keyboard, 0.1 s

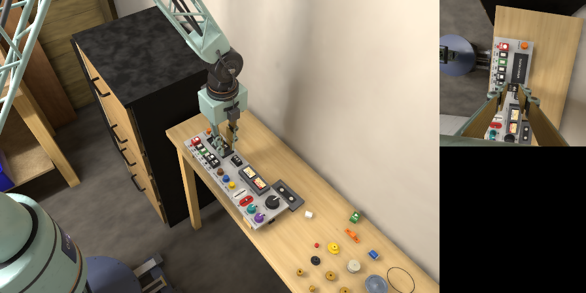R 0 839 686, 2 100 0, 82 -1 57, 29. Base. Camera 947, -2 78 63, 100 2 0

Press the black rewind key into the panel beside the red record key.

> a19 f2 w10 x9
